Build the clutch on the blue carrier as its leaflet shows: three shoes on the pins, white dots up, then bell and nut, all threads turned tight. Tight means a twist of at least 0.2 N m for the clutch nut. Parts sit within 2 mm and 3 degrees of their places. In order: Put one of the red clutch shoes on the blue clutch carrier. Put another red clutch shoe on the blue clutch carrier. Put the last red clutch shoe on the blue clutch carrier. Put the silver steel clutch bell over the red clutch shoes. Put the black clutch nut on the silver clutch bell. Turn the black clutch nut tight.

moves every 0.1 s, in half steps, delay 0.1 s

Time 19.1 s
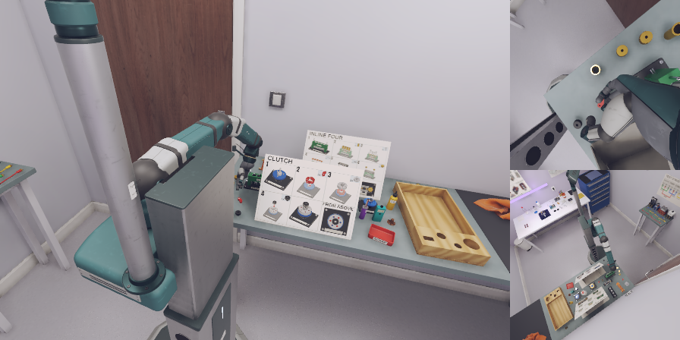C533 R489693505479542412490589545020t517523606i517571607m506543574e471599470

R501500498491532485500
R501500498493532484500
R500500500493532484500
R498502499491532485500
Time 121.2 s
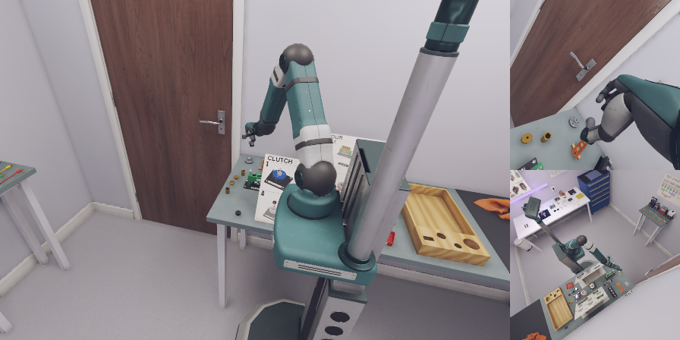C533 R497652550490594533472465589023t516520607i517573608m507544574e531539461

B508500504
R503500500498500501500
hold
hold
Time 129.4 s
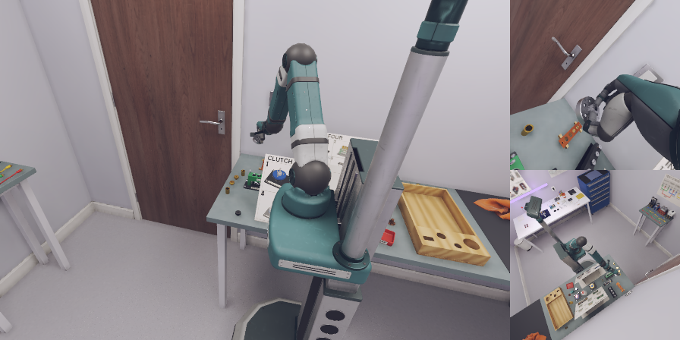C533 R513652556494594534484466593006t518531607i518561608m507545563e534539463

B469500491
B460500488
B453501486
B446501483
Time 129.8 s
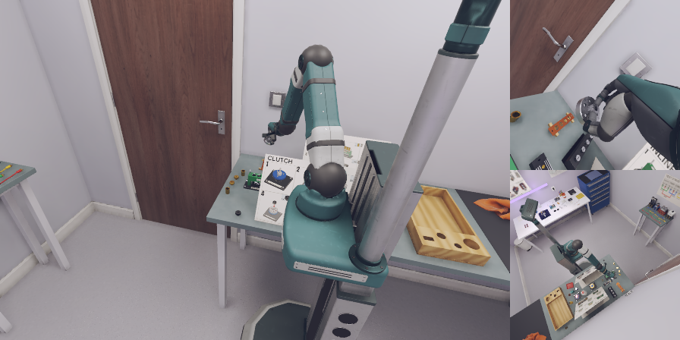C533 R530652554495594534487466593006t518531607i518561608m507545563e548539462

B440501483
B436501483
B434501481
B432501480
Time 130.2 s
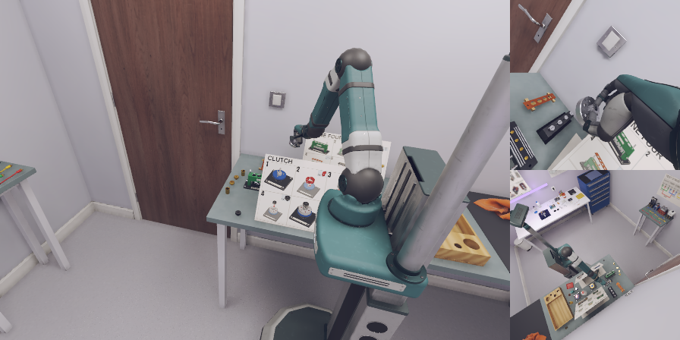C533 R568652549497594534492466594006t518531607i518561608m507545563e584539455

R501498501 B431501480
B432501480
R501500499 B435501480
B438501481
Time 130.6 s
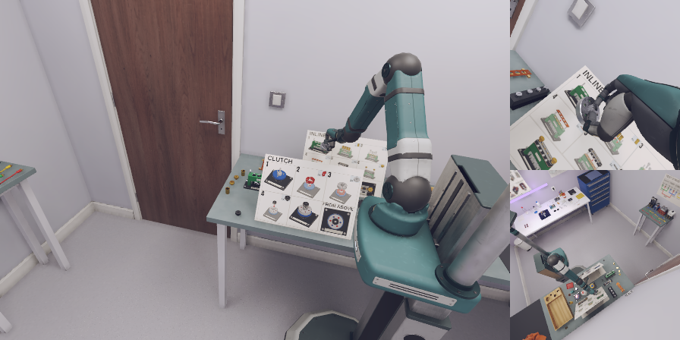C533 R606652542499594534498466594006t518531607i518561608m507545563e616539447

B442501483
R498498499 B448501485
B456501487
B463501490
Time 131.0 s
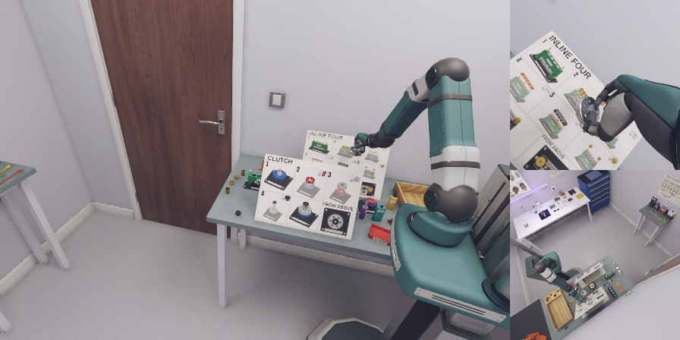C533 R634652535500594534502466594006t518531607i518561608m507545563e635539441

B471500493
B480500496
B489500497
hold
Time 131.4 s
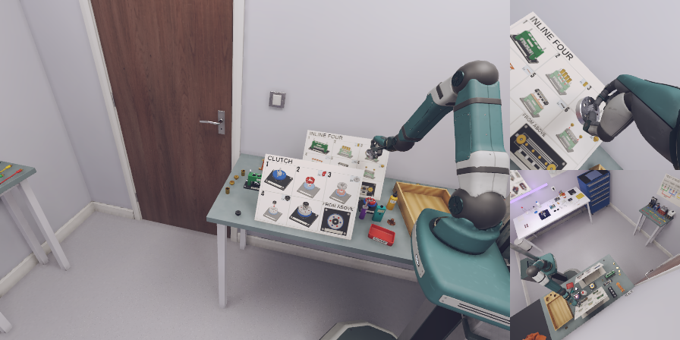C533 R649652531501594534505466594006t518531607i518561608m507545563e649539436

hold
hold
hold
R503524480498500499500
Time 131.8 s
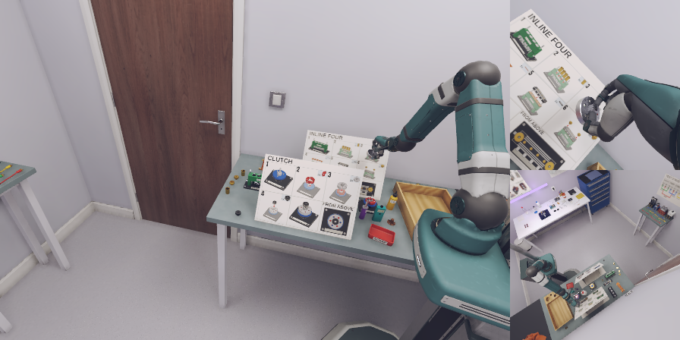C533 R650652531501594534505466594006t518531607i518561608m507545563e650539436

R501552460496498495500
R500570447493494492500
R503576441489492489500
R502580438484488485500
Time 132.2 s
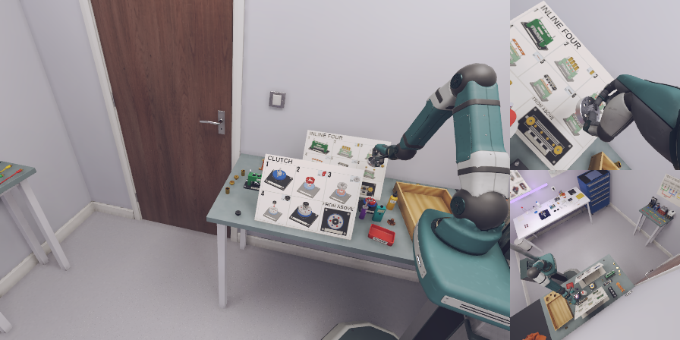C533 R651664521505595530501470595006t518531607i518561608m507545563e650543441

R498580440479486484500
R497578445477484484500
R501572450477484484500
R502560458481488488500
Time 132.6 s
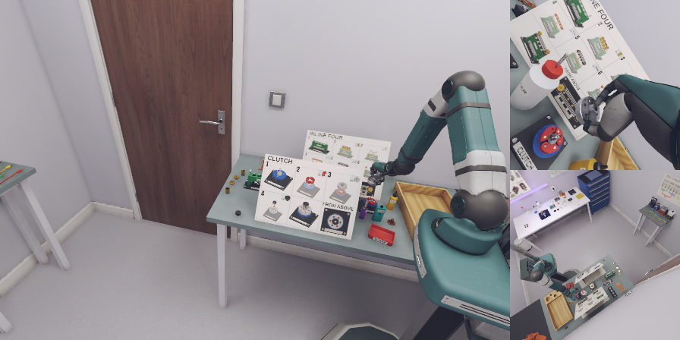C533 R651681508514598516487485598006t518531607i518561608m507545563e650550447

R500544470485492493500
R498524483491494495500
R499506494
hold
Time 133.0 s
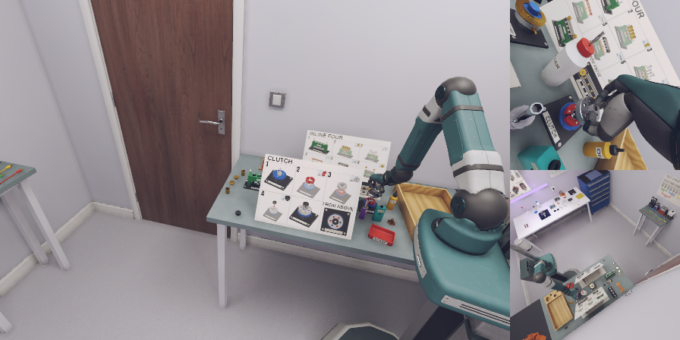C533 R651689503518598509481495598006t518531607i518561608m507545563e650553450

hold
R500508500
R499518502499500502500
R499522502
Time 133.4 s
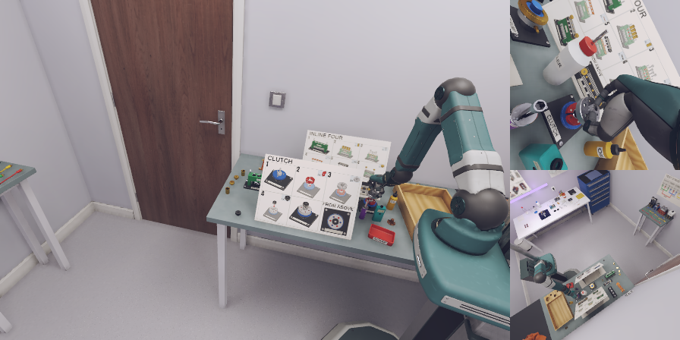C533 R651691502518598508481495598006t518531607i518561608m507545563e650553450

R500520500500500500500
R500518500
R500518500
R500518500
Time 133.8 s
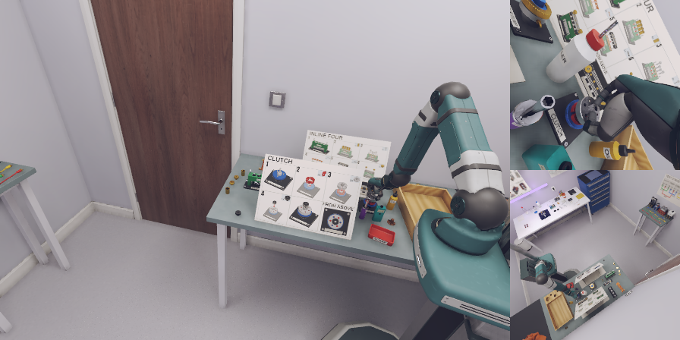C533 R651695503518598508481495598006t518531607i518561608m507545563e650557453

R500518500
R500516500
R500514500
R500508500
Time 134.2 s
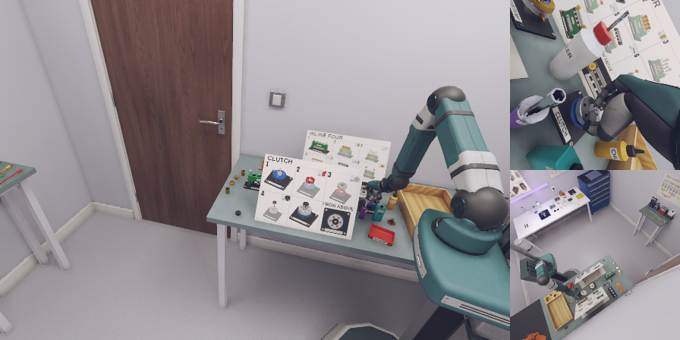C533 R651699503518598508481495598006t518531607i518560608m507545563e650561455

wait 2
Rt500504498i501495498
Rt500499500i500499500
Rt500498500i500502500
Rt500496500i500504500
Rt499494501i499506499m500499503
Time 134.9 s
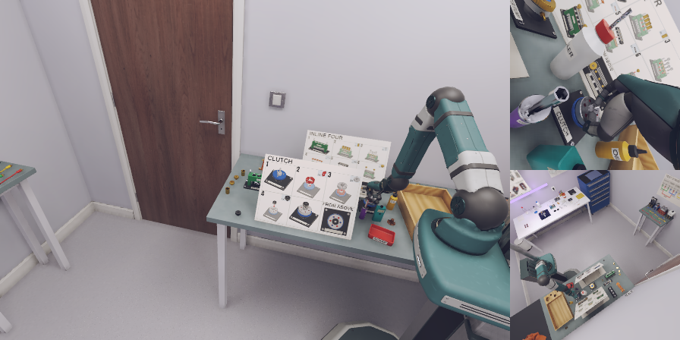C533 R651700503518598508481495598008t518530607i518562608m507545563e650562456

Rt499495500m500499506
Rt499499500m500500506
Rt500501499m499500506
R500494500t499493500i499508500m499500505
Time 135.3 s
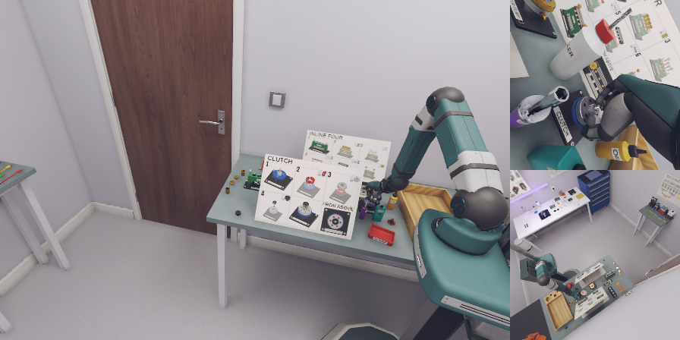C533 R651700503518598508481495598015t517525607i517567607m507544569e650562456

R500482500t499493500
R500466500m500500502
R500454500
R500462500
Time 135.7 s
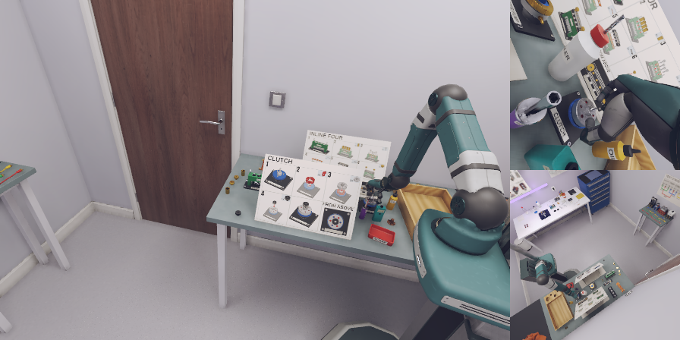C533 R651696503518598508481495598025t516519607i516575607m506544573e650558454

R500482500
hold
R500500500
hold
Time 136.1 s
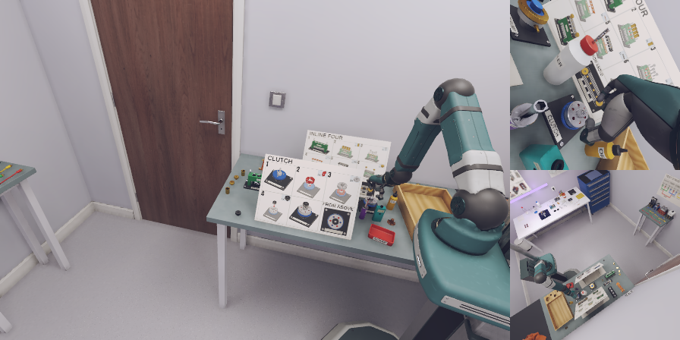C533 R651691503518598508481495598025t516519607i516575607m506544574e650554451

hold
R496464502
R489428501500498500500
R477410500502494501500
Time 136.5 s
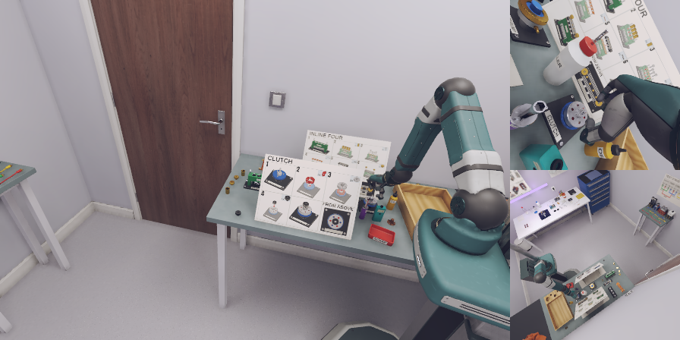C533 R651686503518598508480495598025t516519607i516575607m506544574e649548445

R463406502503492500500
R451410505503488500500
R441416505504488501500
R429422503506486502500
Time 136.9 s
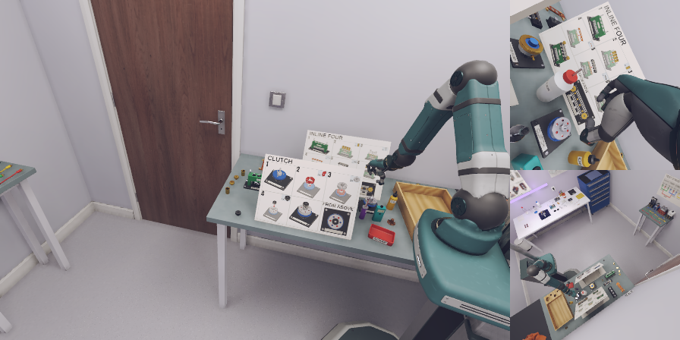C533 R642666504517598512473493596025t516519607i516575607m506544574e645535431

R422426503506484502500
R416436501505484504500
R410442499505482504500
R406450498508482503500
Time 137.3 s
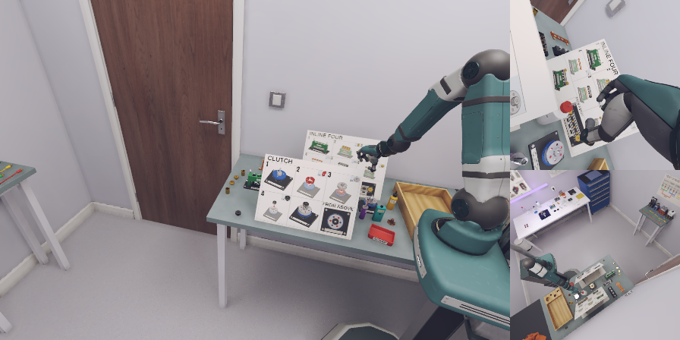C533 R625650504514597518462488592025t516519607i516575607m506544574e640529419

R402456495508482506500
R398464492508482506500
R395470489508480506500
R394478486505480506500
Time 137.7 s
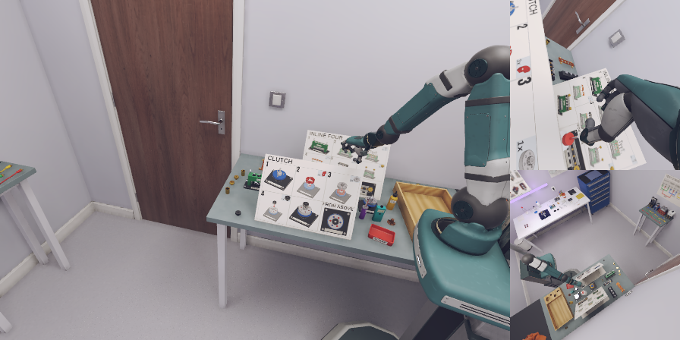C533 R605641503507596526450481585025t516519607i516575607m506544574e636527414

R394486484504482508500
R395494479505482509500
R393502475505482509500
R394508474504482508500
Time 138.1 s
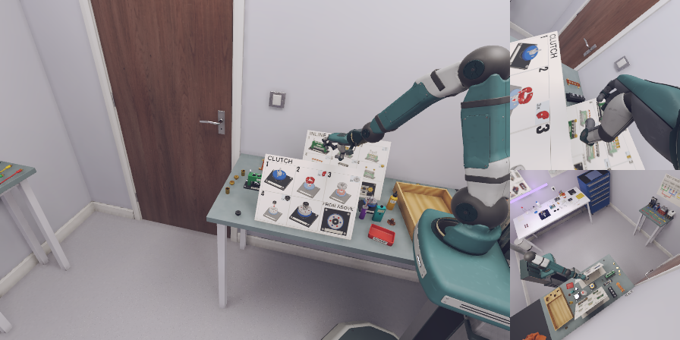C533 R585638501500596529441476577025t516519607i516575607m506544574e631527414

R395516472501484508500
R396524470499484507500
R400532468499484507500
R403538468498484506500
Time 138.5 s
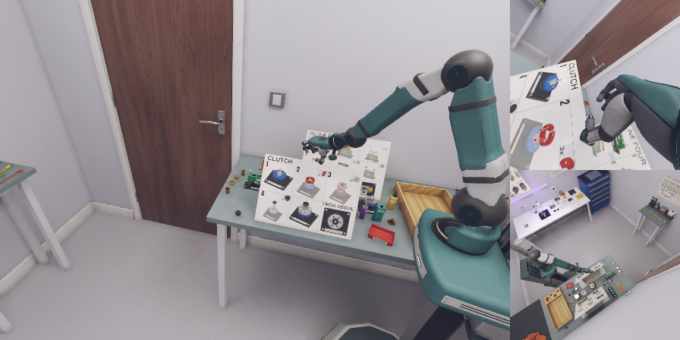C533 R560642495490595530432472568025t516519607i516575607m506544574e620532418

R406542468496486505500
R408548469496486502500
R409552470496486502500
R410558473494488501500
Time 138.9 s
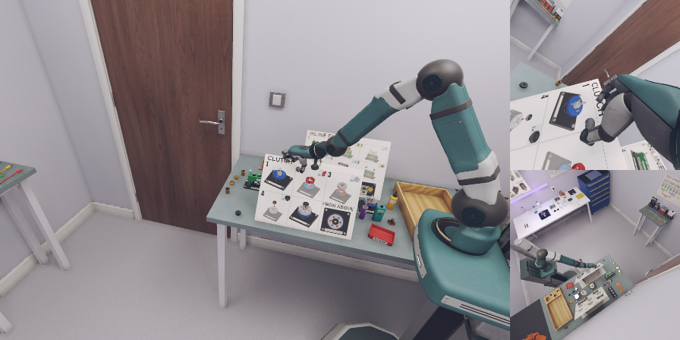C533 R542650489486595527427472562025t516519607i516575607m506544574e611538421

R412560477494488498500
R413562481494488495500
R417564484492490494500
R417568489493490492500
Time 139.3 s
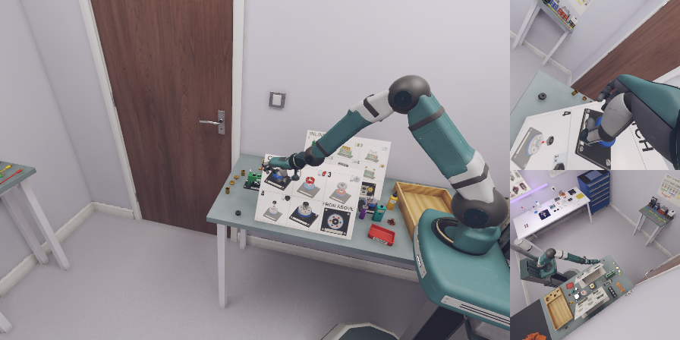C533 R521665484486597520420477555025t516519607i516575607m506544574e595553425

R419570493495490491500
R423574498493492489500
R426578504493492489500
R435582508495492491500
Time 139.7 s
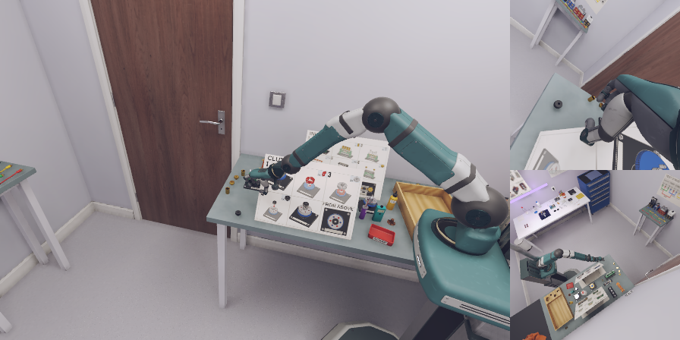C533 R506678482492599514415485551025t516519607i516575607m506544574e586566427

R445584508496494492500
R465578506498496496500
R482566504500498497500
R495538504
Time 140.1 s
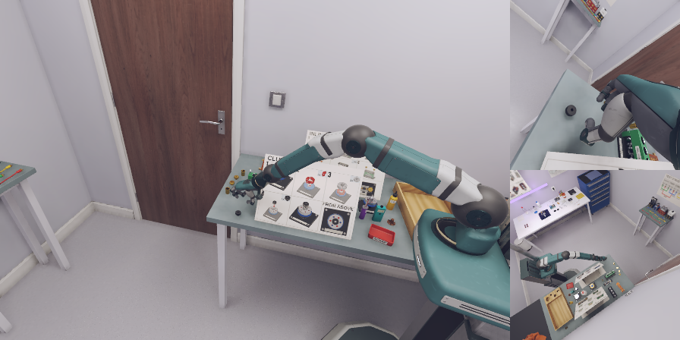C533 R494697484498599511412493547025t516519607i516575607m506544574e578591430

hold
hold
R500500500
R498504499
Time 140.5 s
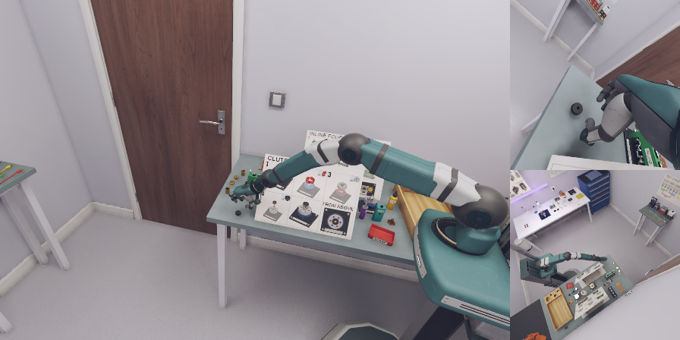C533 R494700484498599511412493547025t516519607i516575607m506544574e577593430

R489522491502498501500
R482540484
R485544486502498501500
R493536492
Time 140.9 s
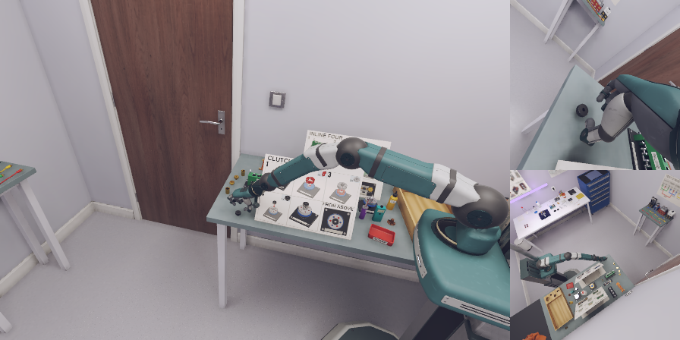C533 R492705482498599511412493546025t516519607i516575607m506544574e576598429

R500526497500500500500
R500520500
R500512500
hold
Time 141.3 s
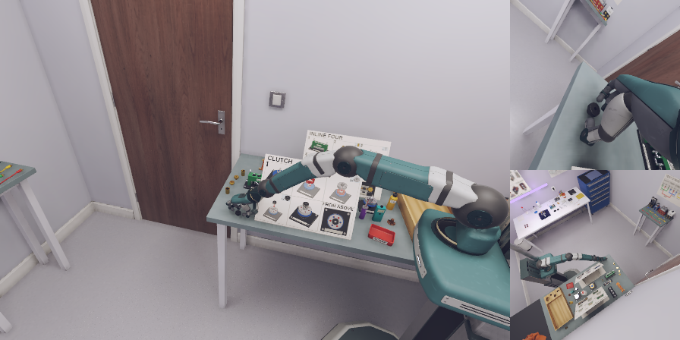C533 R491711481497599511411493546025t516519607i516575607m506544574e576604429

hold
Rt501505500i501495501
hold
Ri500495500
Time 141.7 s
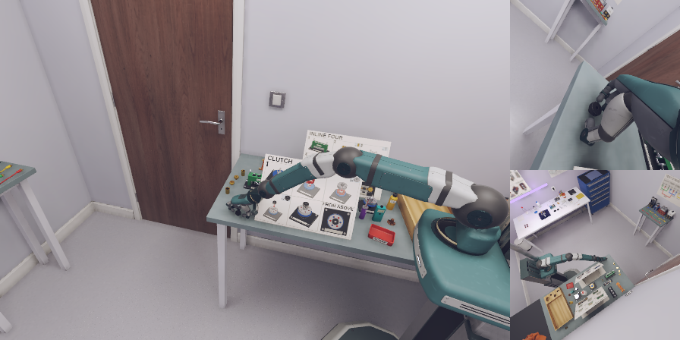C533 R491712481497599511411493546024t517520607i517574608m506544574e576604429

Ri500495500
Ri501495500
Rt500502500i501495500
Rt500503500i501495500
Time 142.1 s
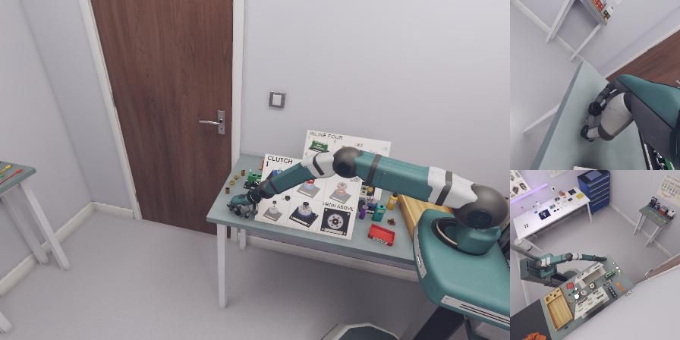C533 R491712481497599511411493546016t517524607i517567608m506544574e576604429

Rt500504500i500495500
Rt500501500i500499500
Rt500502499i500497498
Rt500505497i501494496m500500497
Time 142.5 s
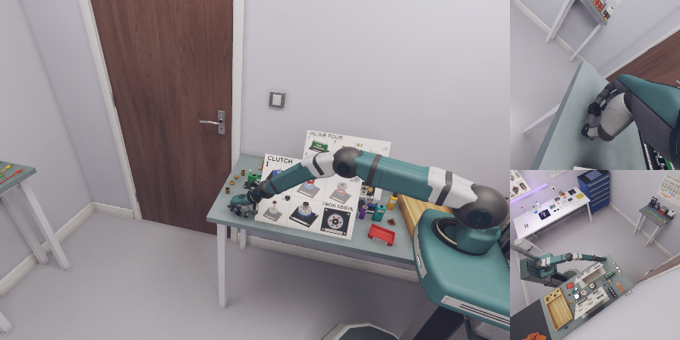C533 R491712481497599511411492546012t517526607i518564609m506544574e576604429

Rt500508497i501492496
Rm500500497
R500492500t501508497i502490496m500500497
R500484500m500500497
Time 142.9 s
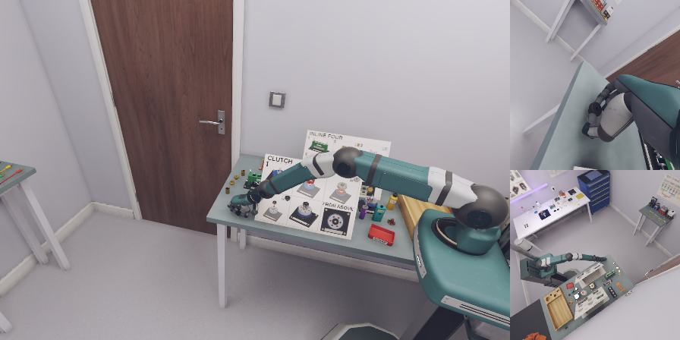C533 R491712481497599511411493546010t517528606i518563607m506544571e576604429

R500476500m500500497
R501472498
R500480500t500507497m500500497
hold
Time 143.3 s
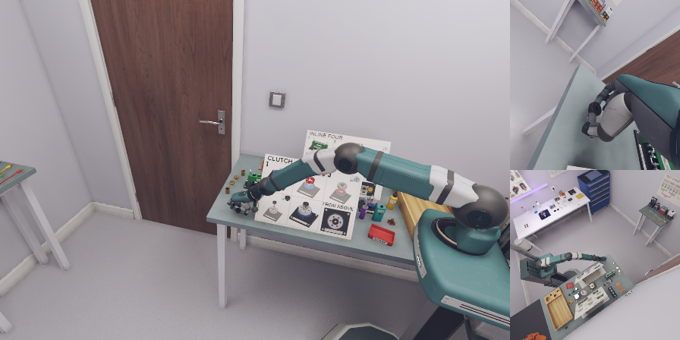C533 R491707481497599511411492546010t518529606i518563608m506544567e576600429

Rm500500497
hold
R503494500
R518472496502500501500m500501499
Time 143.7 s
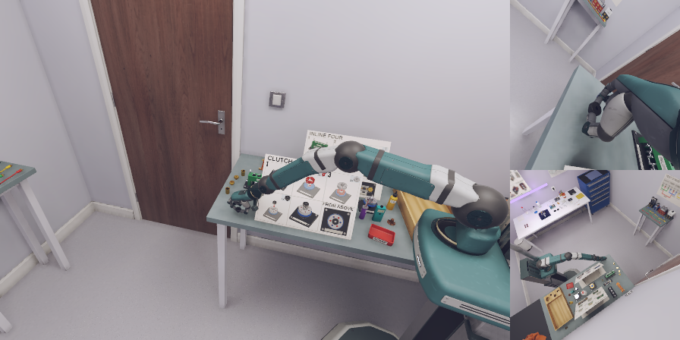C533 R491706481497599511411493546010t518529607i518563608m506544564e576599429

R535446494503502502500
R552430492504502505500
R565426492505504506500
R570426491505504506500
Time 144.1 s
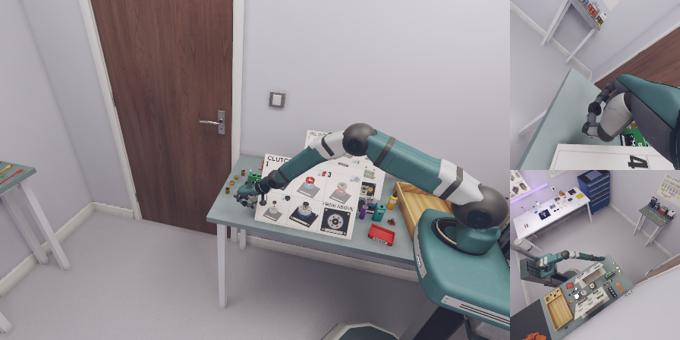C533 R499694480494599514412488547010t518529607i518563608m506545563e579584429

R572426495504506505500
R574428499504506505500
R576430500505506504500
R576430503505508504500
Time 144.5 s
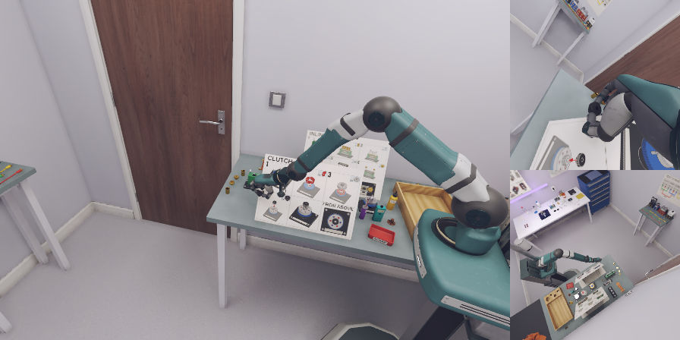C533 R517676479489598519416481550010t518529607i518563608m506545563e590559426

R576430506505510506500
R577432509505510506500
R579434513504512505500
R581436517505512504500
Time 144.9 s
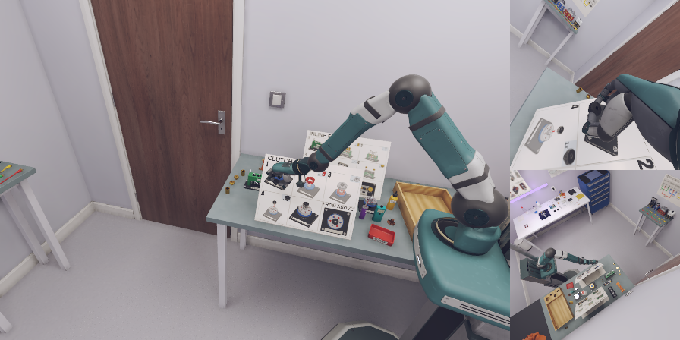C533 R531663480486596523420475555010t518529607i518563608m506545563e599548423

R581438520505514504500
R583440524502516504500
R583446526502516504500
R587450532503518502500
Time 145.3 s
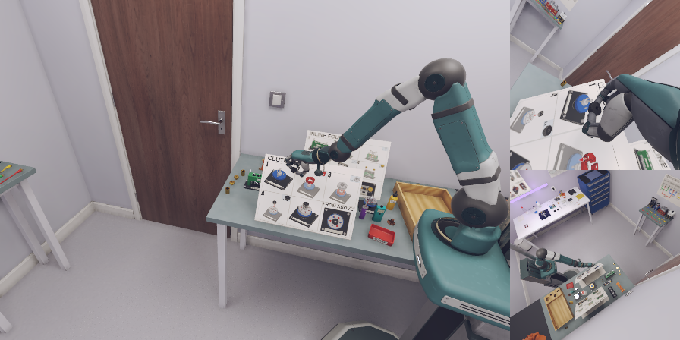C533 R551648485485595528429470563010t518529607i518563608m506545563e616534417

R590456534502520501500
R591462535500520500500
R595470538500522500500
R596480539498522499500
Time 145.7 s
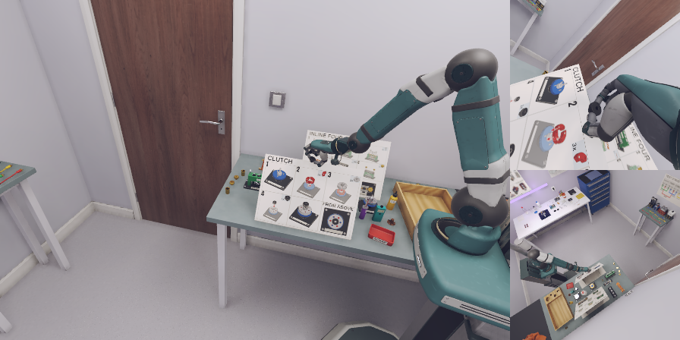C533 R570640492488594531439469573010t518529607i518563608m506545563e627528413

R598490540497522498500
R600502537494524498500
R601510536494524498500
R602518531492524497500
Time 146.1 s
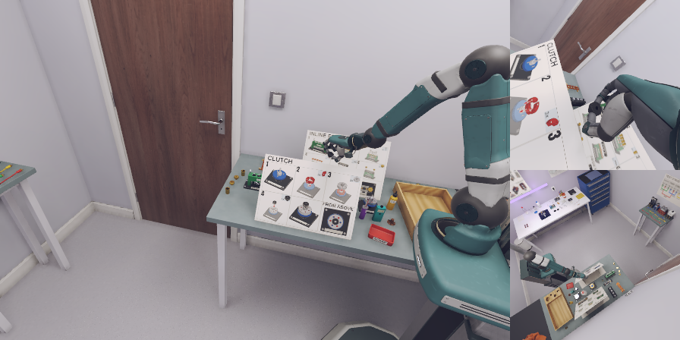C533 R588639498493595529451471582010t518529607i518563608m506545563e632527413

R602528526492522497500
R600536522491522495500
R598542520491522495500
R596546516491520495500
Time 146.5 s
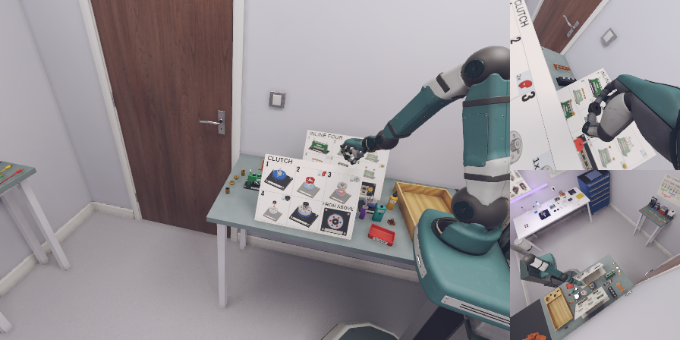C533 R609645503500597524465478591010t518529607i518563608m506545563e636528416

R595550511491520495500
R592556505491520495500
R588560505491518495500
R583566501492516497500
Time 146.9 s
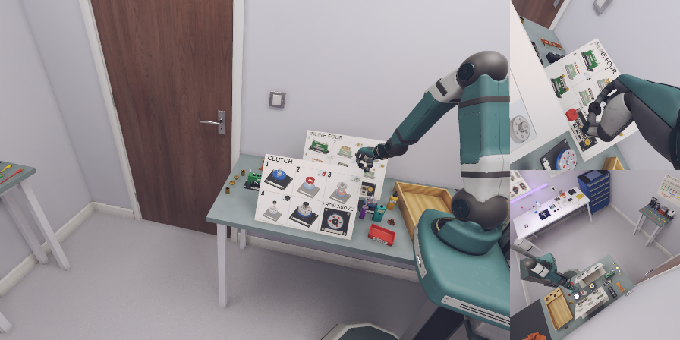C533 R628657504505599516478485596010t518529607i518563608m506545563e641531425

R580570498492516497500
R572576495491516498500
R564580496494514498500
R551580496494510498500
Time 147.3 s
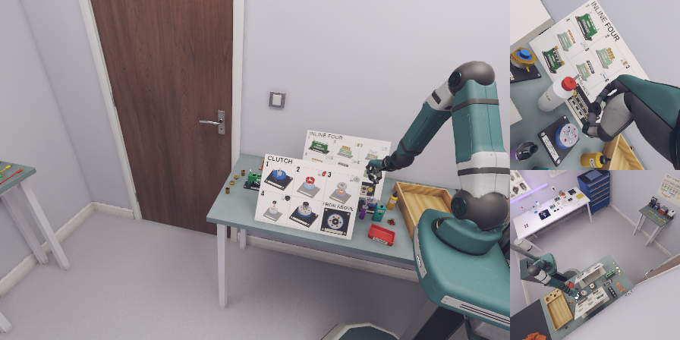C533 R645675504508599509491492599010t518529607i518563608m506545563e648542440

R538578494496506499500
R524566496498504499500
R511550499
R506526499
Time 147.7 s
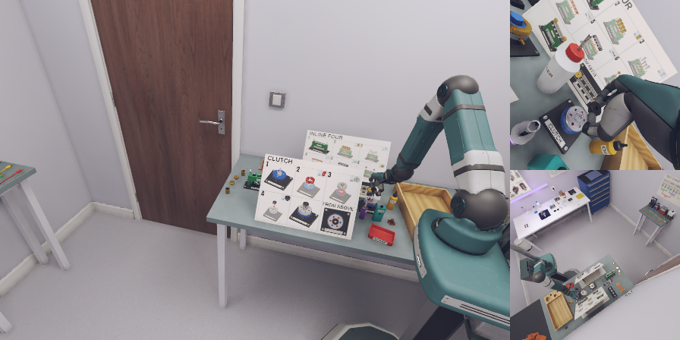C533 R651689503509599506494494600010t518529607i518563608m506545563e650551448

R503508500t499507496
hold
hold
R500504497499502502500
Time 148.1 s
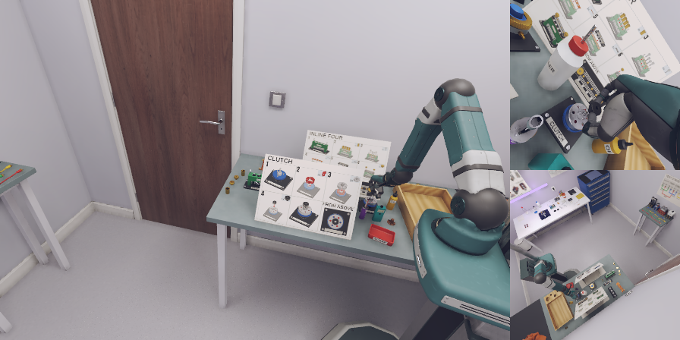C533 R651691503509599506494494600010t517529606i518563608m506545563e651554451

R499510494
R500512497
R500512497
R498510499
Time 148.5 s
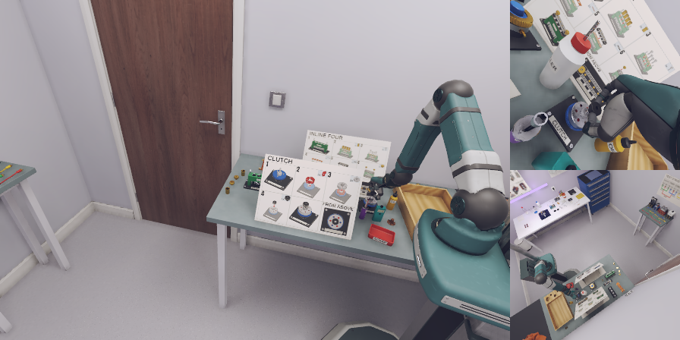C533 R651694502508599506495495600010t517529606i518564608m506545563e651556452

R500510500
R501508498499502502500
hold
R500500497500500500500
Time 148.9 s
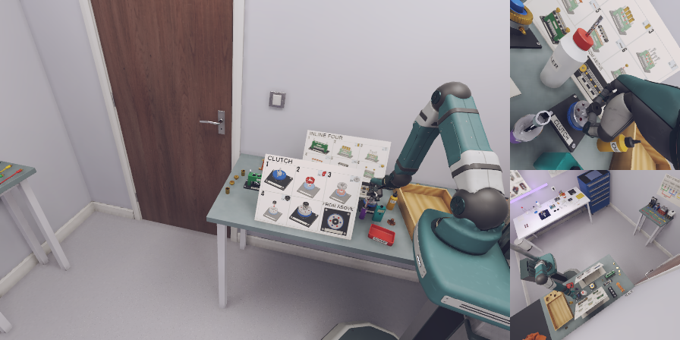C533 R651695502508600505496495600010t517529606i518564608m506545563e651557453

hold
Rt500505498i501492497
Rt500502499i500497499
Rt500499500i500501500
